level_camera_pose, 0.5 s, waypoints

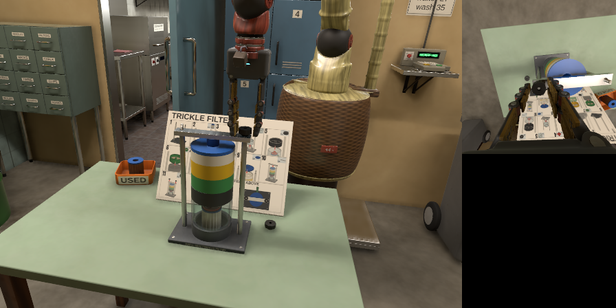R 43 245 736, 0 100 0, -97 0 23, 40. Camera 572, 1 40 92, 100 -4 0
R511561434500600500403500523040

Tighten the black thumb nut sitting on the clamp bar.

R511561434500600500425500434040
